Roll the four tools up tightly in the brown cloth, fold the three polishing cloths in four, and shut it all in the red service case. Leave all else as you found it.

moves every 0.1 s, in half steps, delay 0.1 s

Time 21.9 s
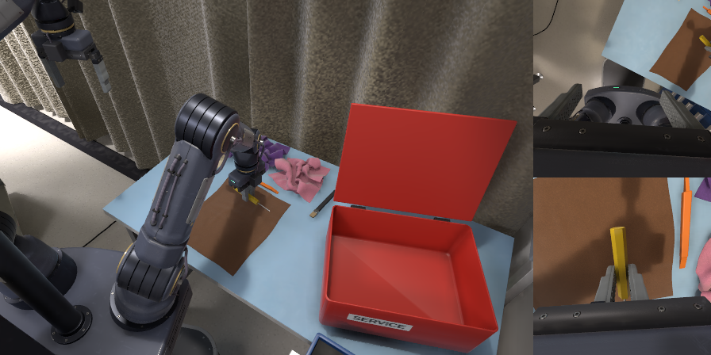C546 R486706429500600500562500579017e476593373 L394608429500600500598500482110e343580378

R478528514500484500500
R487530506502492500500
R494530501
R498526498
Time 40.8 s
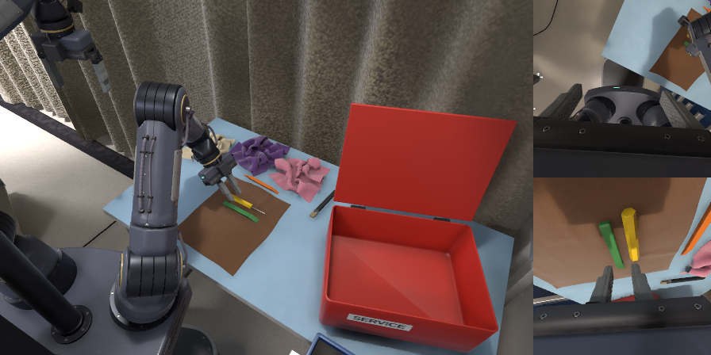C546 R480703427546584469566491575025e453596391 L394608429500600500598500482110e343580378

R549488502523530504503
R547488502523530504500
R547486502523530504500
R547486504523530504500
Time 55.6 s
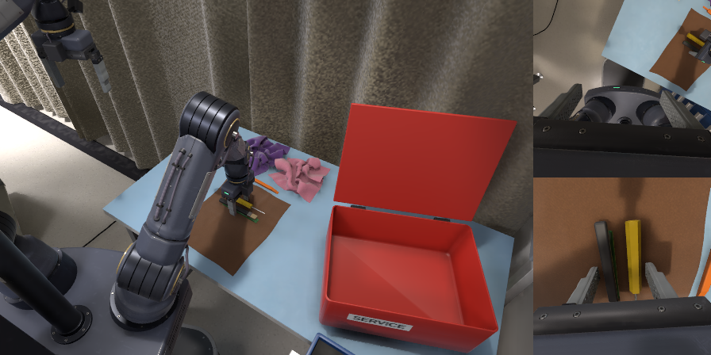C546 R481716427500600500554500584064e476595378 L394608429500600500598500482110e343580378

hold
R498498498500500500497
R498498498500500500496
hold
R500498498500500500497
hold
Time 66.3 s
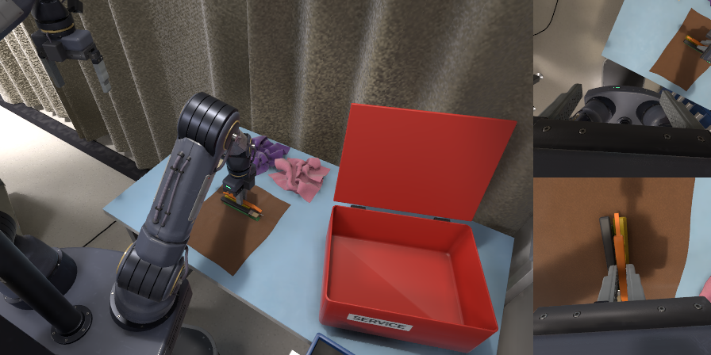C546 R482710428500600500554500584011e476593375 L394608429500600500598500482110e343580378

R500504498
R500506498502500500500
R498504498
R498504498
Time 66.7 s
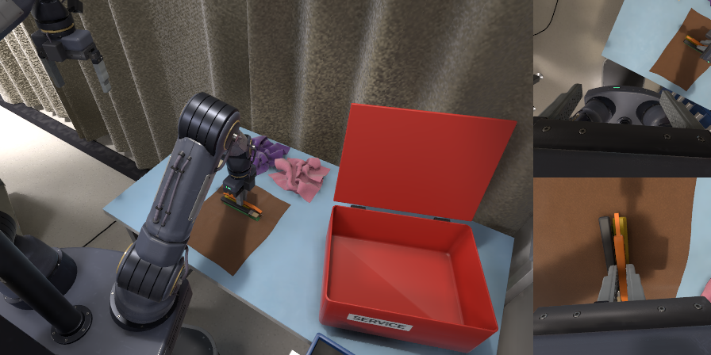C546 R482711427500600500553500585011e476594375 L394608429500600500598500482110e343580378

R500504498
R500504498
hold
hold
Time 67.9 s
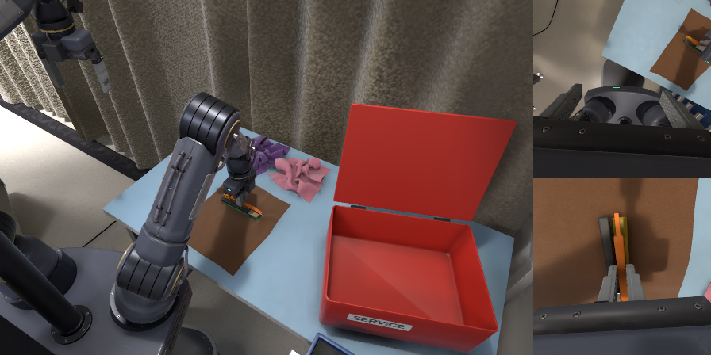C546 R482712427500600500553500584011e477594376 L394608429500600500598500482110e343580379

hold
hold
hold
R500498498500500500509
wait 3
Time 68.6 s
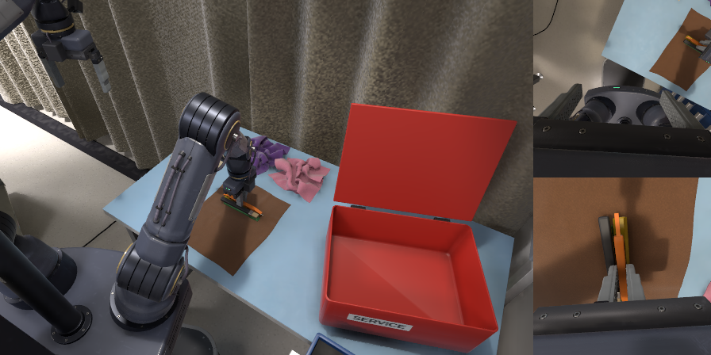C546 R482712427500600500553500584011e477594375 L394608429500600500598500482110e343580378

hold
hold
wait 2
R498494498
R498488498500498500503
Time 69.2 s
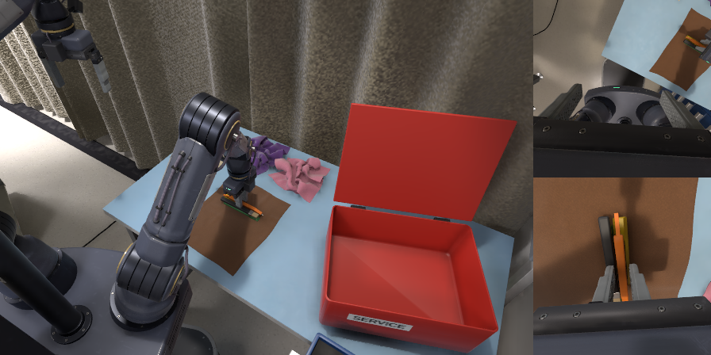C546 R482711427500600500553500584020e477594375 L394608429500600500598500482110e343580378

R500478500
R502470502500500500512
R513464502
R523464504500500500521
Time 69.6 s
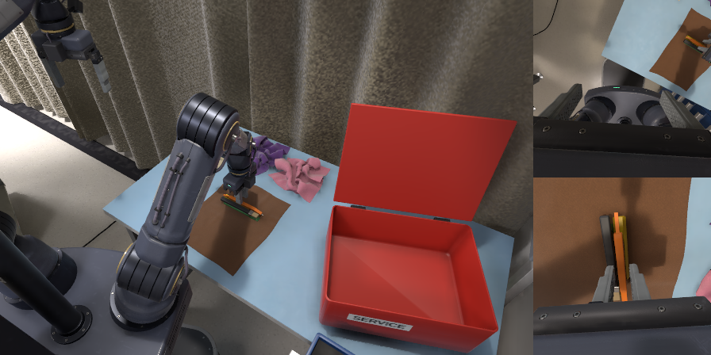C546 R483706428500600500553500585031e476592372 L394608429500600500598500482110e343580378

R542468509
R555474515500500500509
R568478517
R570480518
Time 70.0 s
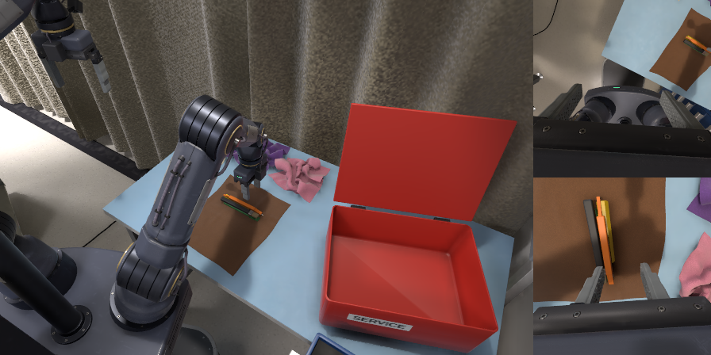C546 R494700431500600500553500585050e479593371 L394608429500600500598500482110e343580379

R566482517
R555484515
R538488510
R523492504
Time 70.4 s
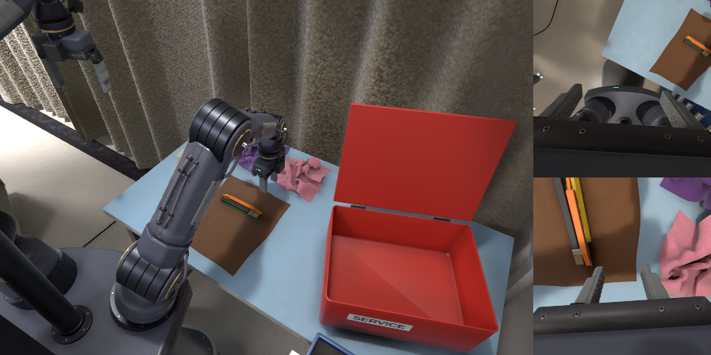C546 R506698434499600500553500585050e482596373 L394608429500600500598500482110e343580378

R511494502
hold
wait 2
R496498501
R492498503 B500499498
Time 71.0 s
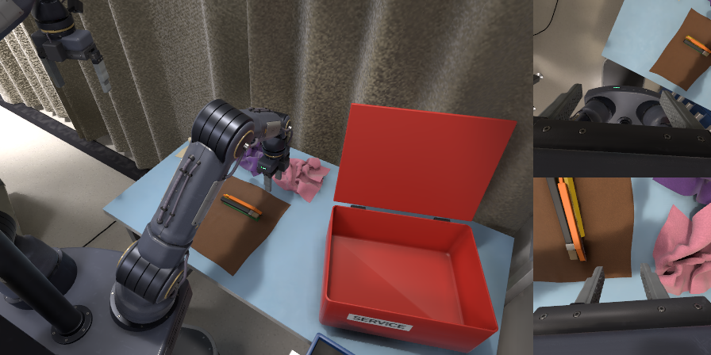C546 R508697434500600500553500585050e483596373 L394608429500600500598500482110e343580378

R487498508500498500500 B499498496
R484498513500496500500 B498497493
R479498518500496500500 B498496491
R472498523500496500500 B498494489
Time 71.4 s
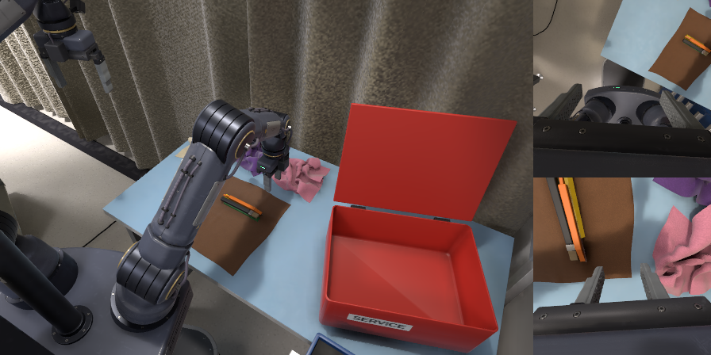C546 R507697434500600500553500585050e484597372 L396608428500600500598500481110e345580379

R466500528500494500500 B498493487
R463500533500494500500 B497492485
R460498535500494500500 B496492483
R454498540500492500500 B496491481
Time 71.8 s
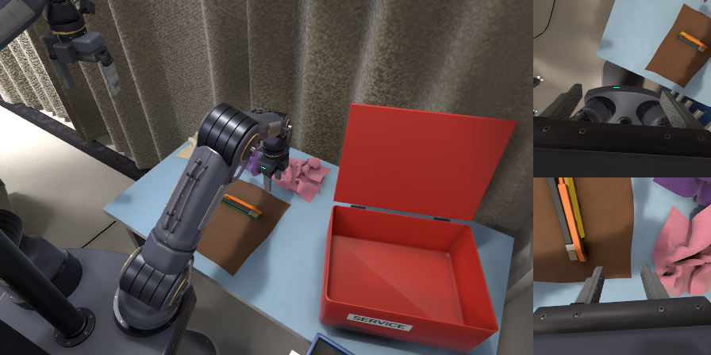C546 R507697435500600500553501585050e486598371 L403608426500600500597500477110e349580379

R450498541500492500500 B496490479
R449498545500492500500 B495489479
R447498548502490500500 B495489478
R443498548502490500500 B495489477
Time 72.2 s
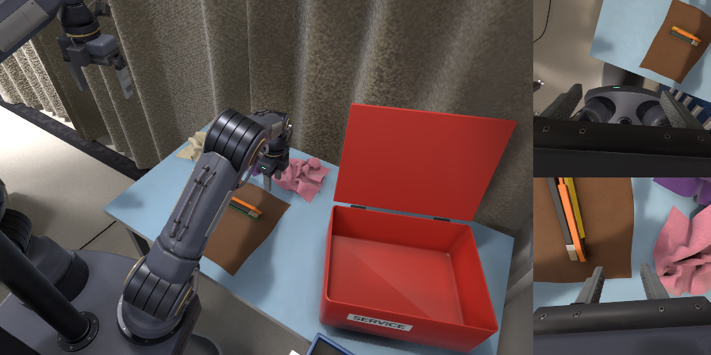C546 R507697435500600499553501585050e489600369 L412608423500600500596500471110e356580378

R442498551500490500500 B495488475
R440500553500490500500 B495488475
R440498553500490500500 B495487474
R438498551500490500500 B495488475
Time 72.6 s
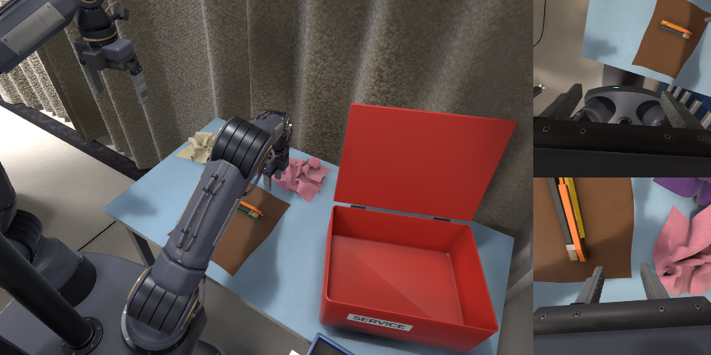C546 R507697435500600500553500585050e492603367 L422608418500600500594500465110e364580378

R440498551502490500500 B494488475
R440498553502490500500 B494488475
R444498550500490500500 B495488476
R445498548500492500500 B496488477
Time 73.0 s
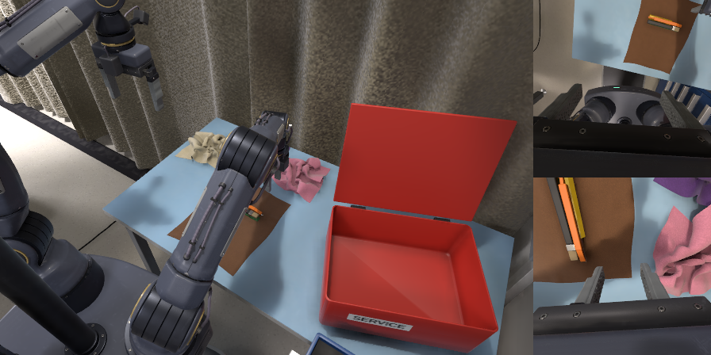C546 R507697435500600500553500585050e494606364 L432608412500600500591500458110e371580376

R447500548500492500500 B495489478
R449498543502492500500 B495490479
R452498539500492500500 B496491480
R456498538500492500500 B497491481
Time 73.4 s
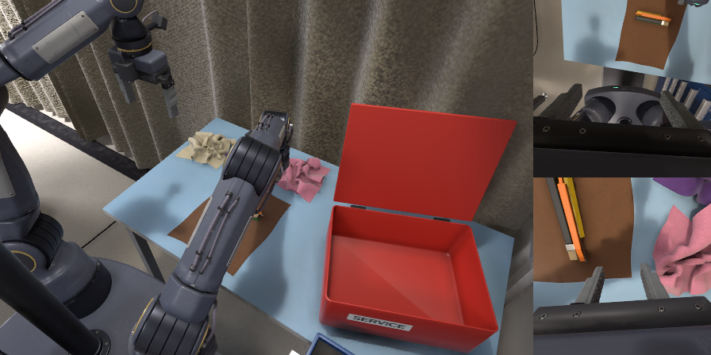C546 R507697434500600500553500585050e495610362 L441608407500600500588500452110e378580375

R463500535500494500500 B497492484
R467498530502494500500 B497492486
R470498526 B497494488
R475498521500496500500 B498495489
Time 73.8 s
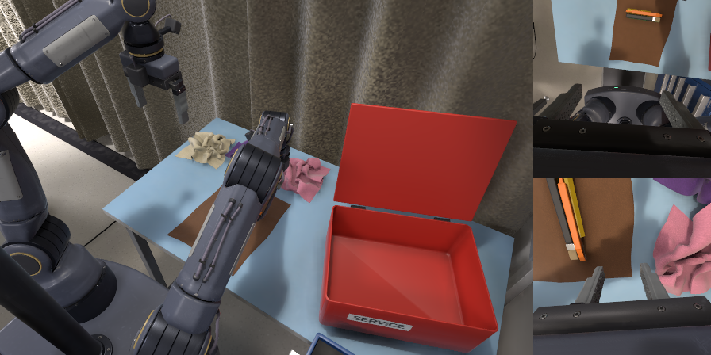C546 R508697434500600500553500585050e496613361 L447608402500600500586500449110e382580373

R478498516500496500500 B498496491
R484498511 B499497494
R493498505
hold
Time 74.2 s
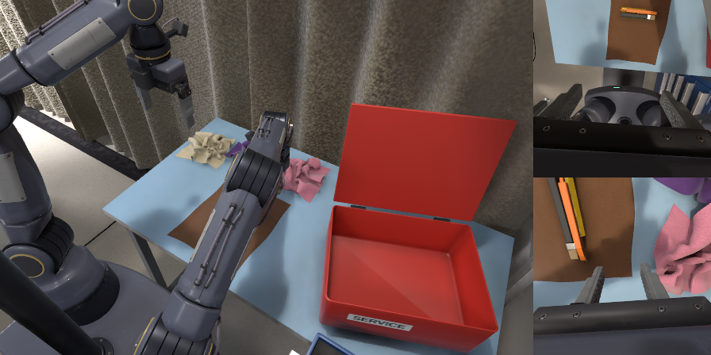C546 R508697434500600500553500585050e496614360 L450608400500600500585500447110e384580373

R498500500
hold
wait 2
L500502500500502500500
L510510508502508502500
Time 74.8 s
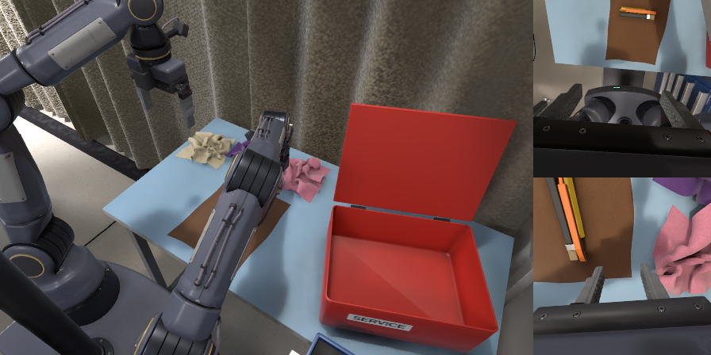C546 R507697435500600500553500585050e496614361 L450608400500600500585500447110e384580373

L522526521505516505500
L536546534508526509500e541512525
L549568550508538513500e552520542
L556586563507550515500e560528554
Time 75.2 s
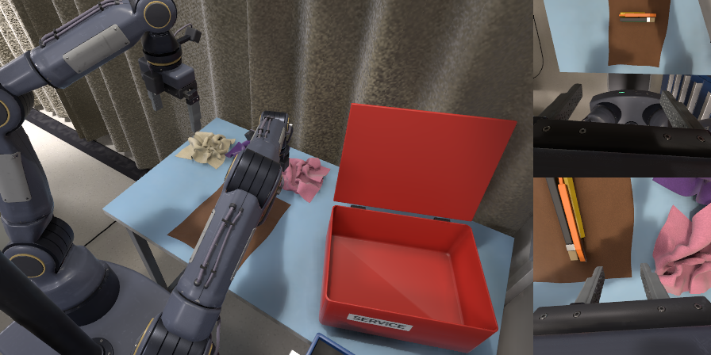C546 R508697435500600500553500585050e496614361 L456615406496600504576506435110e391583377

L562606576505560515500e566538564
L561624585501566516500e566552576
L558638589498572514500e560564589
L550646589493574509500e547576595
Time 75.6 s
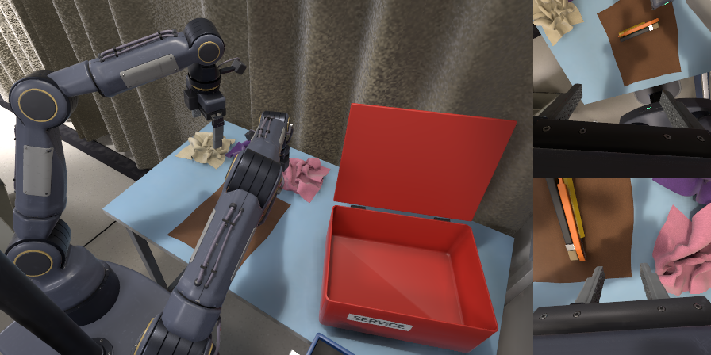C546 R508697435500600500553500585050e496614361 L468638422487599509541514410110e404592392

L542656588489578506500e536588601
L533656584486576502500e524596601
L525644573485570496500e510596594
L517632562484562491500e496596584
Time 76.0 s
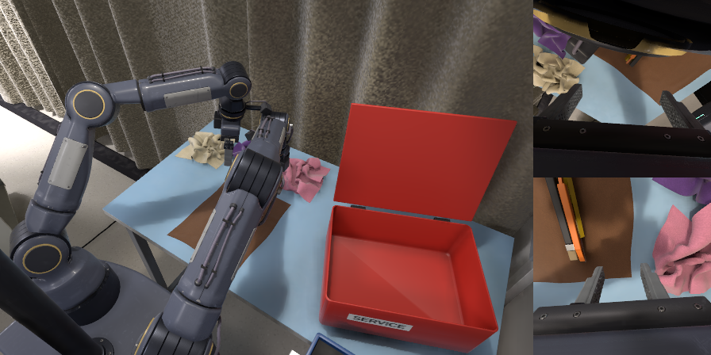C546 R508697435500600500553500585050e496614360 L477669440487599508488506401110e410611412

L511618553486554488500e488592573
L507596541490544488500e484580558
L504574532494534487500e484566546
L501550520496522490500e485548529
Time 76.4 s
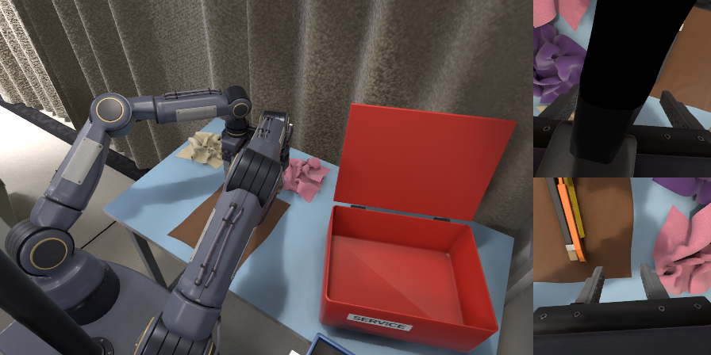C546 R507697435500600500553500585050e496614360 L479692450496600501454499411110e407627425

L500526510499512494500e491528516
L500508502
L498500500500502500500
hold
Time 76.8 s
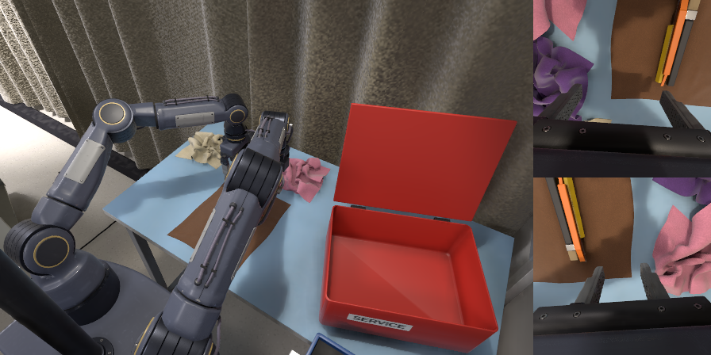C546 R507697435500600500553500585050e496614360 L479697453500600500447500415110e405631427

hold
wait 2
L499498496
L499498494
hold
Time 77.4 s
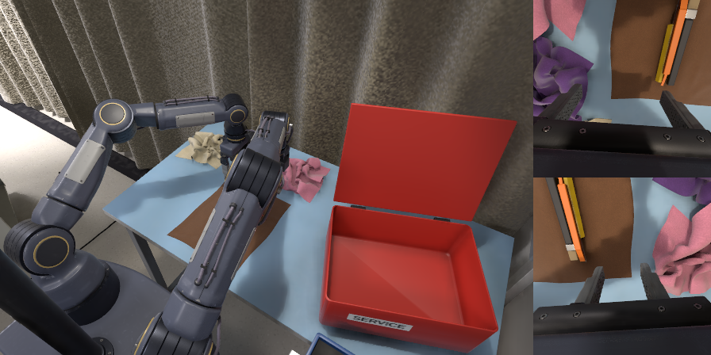C546 R507697435500600500553500585050e496614360 L479697452500600500446500416110e405631427

hold
L498498498
Re510508500
Re524516498
Re535522494
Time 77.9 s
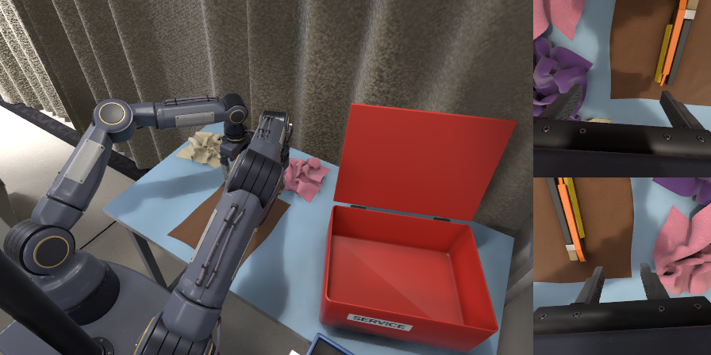C546 R507697435500600500553500585050e498615360 L479697452500600500446500416110e405631427

Re537524493
Re538526495
Re536530496
Re534532496
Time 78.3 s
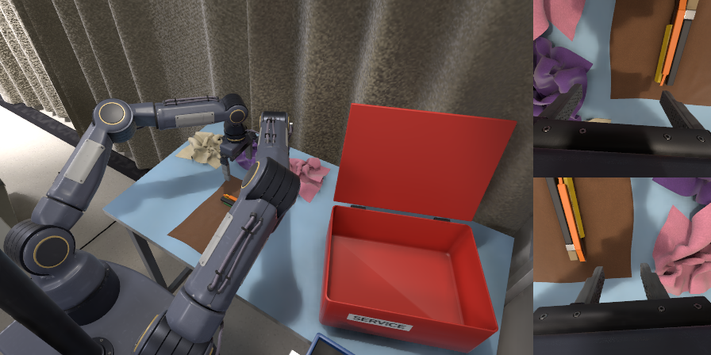C546 R507697435500600500553500585050e504618358 L479697452500600500446500416110e405630427

Re534534496
Re532536498
Re524530500
hold
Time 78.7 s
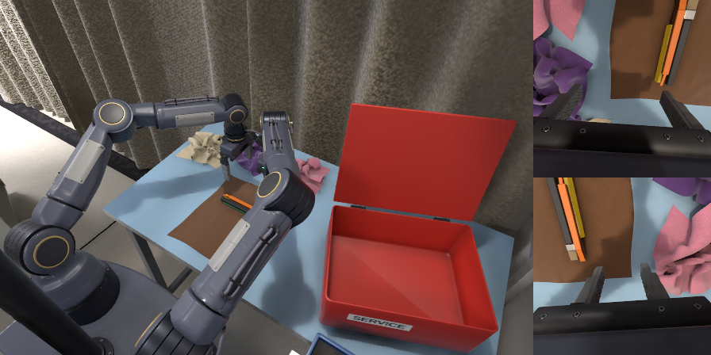C546 R508697435500600500553500585050e512626357 L479697452500600500446500416110e405631427

hold
hold
R498504498500500500496 L498504498500500500479
R497512496 L500512498500500500460
R497522496 L500522498500500498460
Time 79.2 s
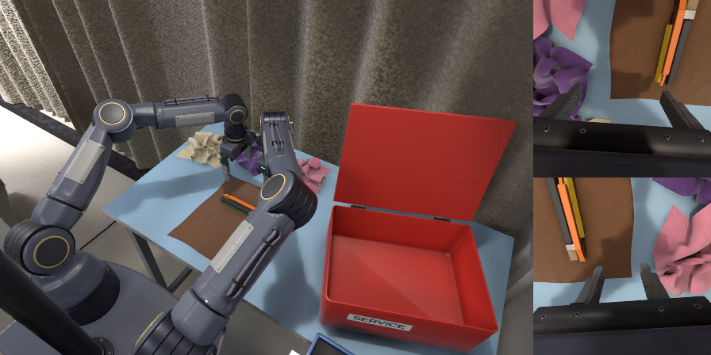C546 R507698435500600500553500585050e512626357 L479698452500600500446500416110e405631427

R499528494 L500528498500500498460
R497530494 L498530498
R497532494 L498532498500500500460
R497532496 L498532500500500500460
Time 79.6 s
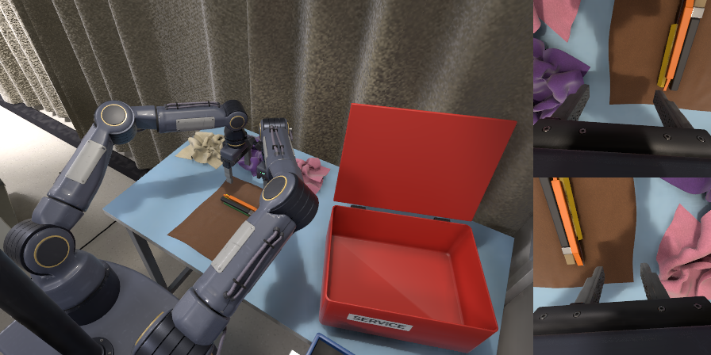C546 R507703434500600500553500585050e513628357 L479703452500600500446500416083e405633428

R497532496502500498497 L498532500500500500467
R497530496 L500530498
R499528496500500500497 L500528498
R499526496 L500526498
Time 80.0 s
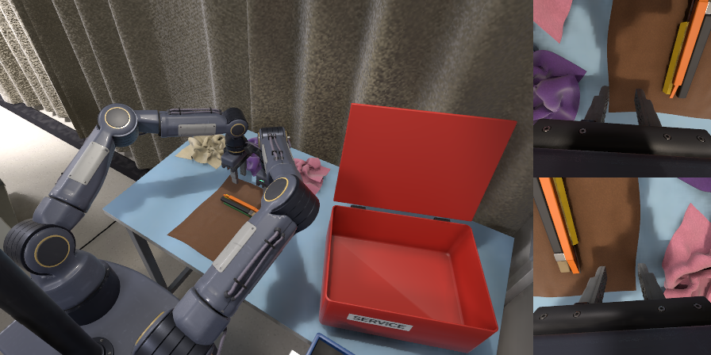C546 R507711434501600500553499585040e514630358 L479711452500600499447500416035e406636429

R500524498500500500496 L500524498
R498520498 L498518498
R500514498 L498512498
L500506498
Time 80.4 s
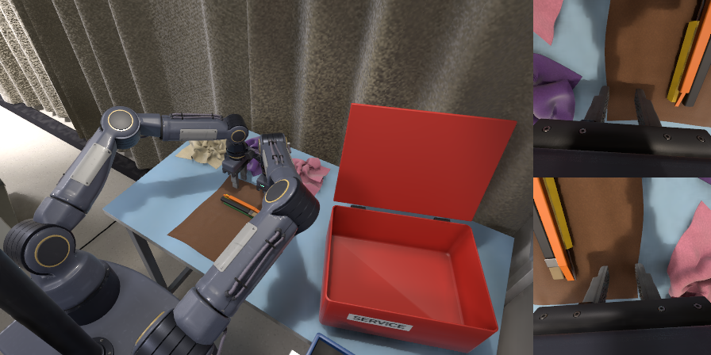C546 R507716433500600500553500585036e514632359 L479715452500600499446500416035e406638429

L500502498
R498498498
hold
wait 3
R500500498
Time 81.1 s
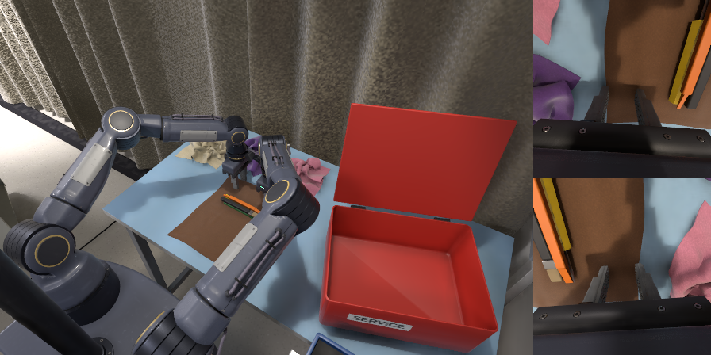C546 R507716433500600500553500585036e514632359 L479716452500600500446500416035e406638429

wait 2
R500498498
hold
L500500498
R500502498 L500502498
R500504498 L498504498
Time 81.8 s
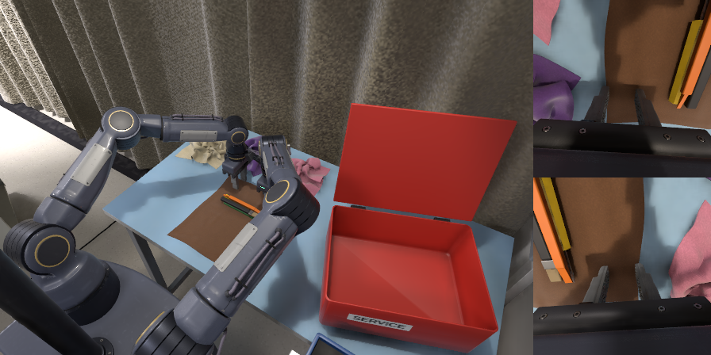C546 R507716433500600500553500585036e514633359 L479716452500600500446500416035e406639429

R499506496 L498504498
R498504498 L498504498
R500506498 L500506498
hold
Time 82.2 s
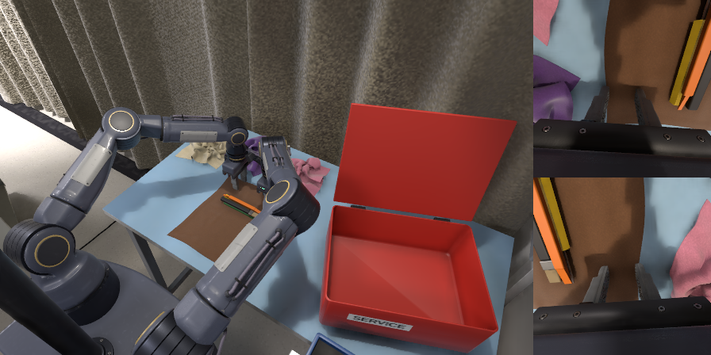C546 R507717433500600500553500585036e514633359 L479717452500600500446500416035e406639430

hold
R497506496500500500494 L497504496500500500495
R497506494 L497504494
R497504492500500500493 L495504493500500500493
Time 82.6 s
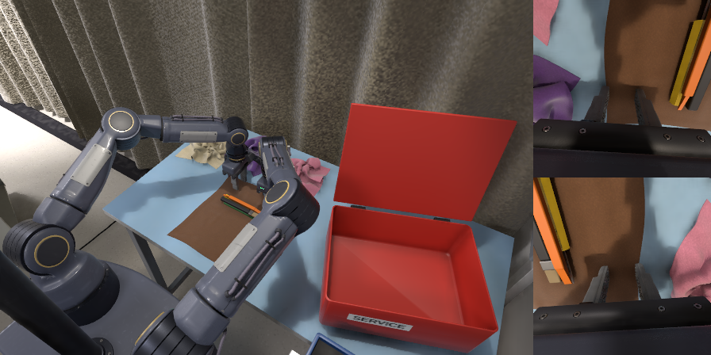C546 R507717433500600501553499585036e515633359 L479717452501600500446500416035e406639430

R495504493 L495504493
R495504493500500500493 L495504493
R495504493 L495504493500498500493
R497504492500500500493 L495504493
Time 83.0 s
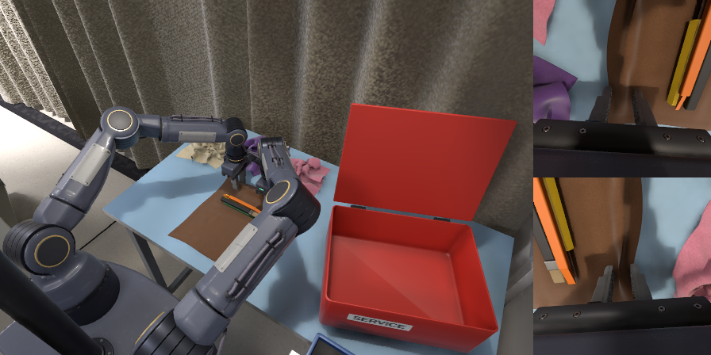C546 R506717432500600501553499585022e515632358 L479717451501600500446500416022e406638430

R497504492 L495504493500500500493
R497504492498500500495 L495504493
R496504490 L495504493498500500496
R496504490500500500497 L495504493498500500494
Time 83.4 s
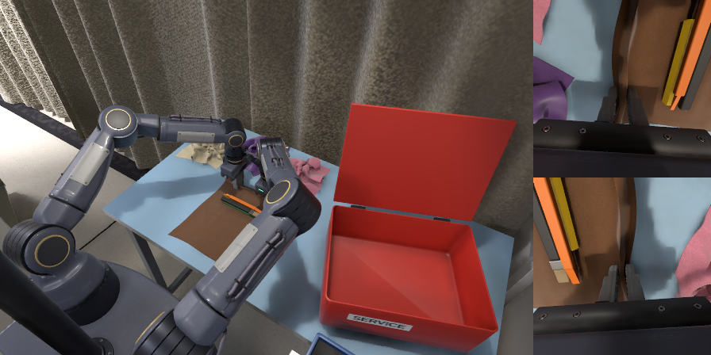C546 R506717431500600500553500585010e515632358 L478717450501600500447501415011e405637430

R496504490 L495504493500500500497
R496504490500500500497 L495504493500500500497
R497504492 L493504493
R497504494 L493504493
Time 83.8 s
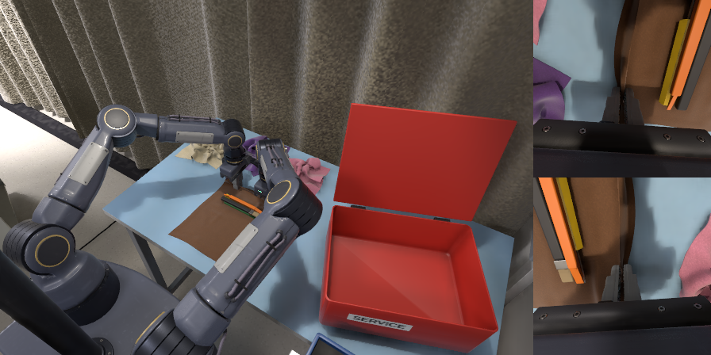C546 R505717430500600501553499585005e515630357 L477717449501600500447501415006e404637430

L495504495
R499506494498500500497 L497504496500500502497
hold
R499504496
